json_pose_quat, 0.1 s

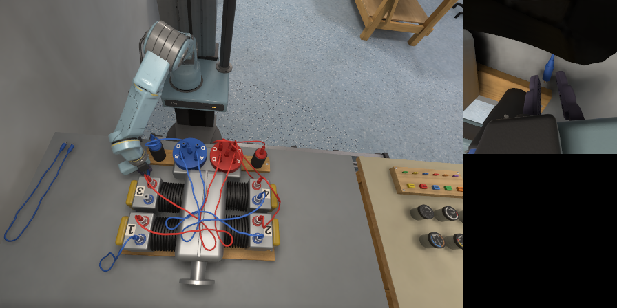R 554 -89 47, 6 17 -98, 53 -84 -12, 21. Base. Camera 900 172 883, -47 7 -88, -3 99 10
{"arm": {"position": [0.554, -0.089, 0.047], "rotation": [0.075, -0.958, -0.271, -0.052], "gripper": 0.021}, "base": [0.000, 0.000, 0.000]}

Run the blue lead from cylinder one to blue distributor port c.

{"arm": {"position": [0.554, -0.089, 0.045], "gripper": 0.029}}
